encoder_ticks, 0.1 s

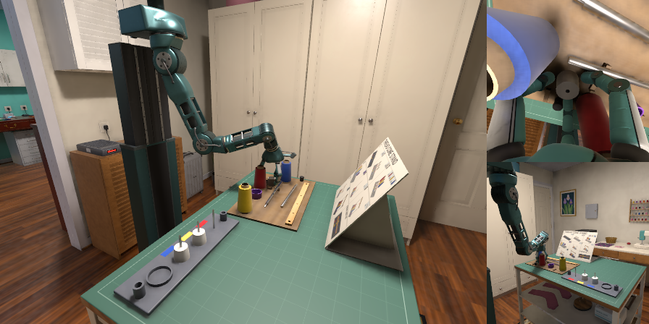R joints -24 16 93 35 -88 123, 433 229 35, 0 0 -100, -5 -100 0, 50, tips 0 -33 152, 29 17 152, -29 17 152. Torso joints 761. Base. Camera 838 -670 452, -50 80 -32, 85 53 0
1771,2225,3107,2446,1046,3444,50,0,-33,152,29,17,152,-29,17,152,761,0,0,2048

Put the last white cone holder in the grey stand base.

1771,2225,3108,2446,1045,3444,40,0,-25,152,22,13,153,-22,13,152,761,0,0,2048
